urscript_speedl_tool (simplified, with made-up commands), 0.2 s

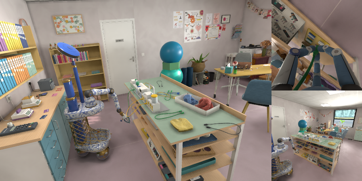R -215 1282 1973, 54 84 -4, -30 24 92, 10, tips 0 -13 145, 10 6 145, -12 8 146. Base. Camera 1660, -3 36 93, 100 8 0

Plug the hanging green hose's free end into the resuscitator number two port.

speedl(in_tool([-0.034, -0.016, -0.058, 0.00, 0.00, 0.00]), a=5)
rq_move(255)
set_thumb([0.000, 0.000, 0.000])
set_index([0.000, 0.000, 0.000])
set_middle([0.000, 0.000, 0.000])
set_base([0.000, 0.000, 0.00])
